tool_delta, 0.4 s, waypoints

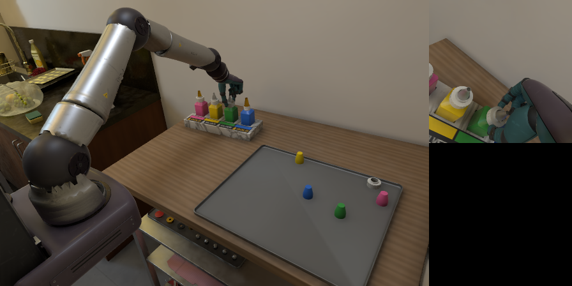R 6 505 1110, 2 100 0, 58 -1 81, 21, tips 17 22 124, 14 71 126, 6 45 69, -10 42 62, -22 40 56. Base. Camera 627, -6 53 85, 99 11 0

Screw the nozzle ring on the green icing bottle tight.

R500500500500500500493t479506500i519495500m500500500r500500500l500500500 B500500500
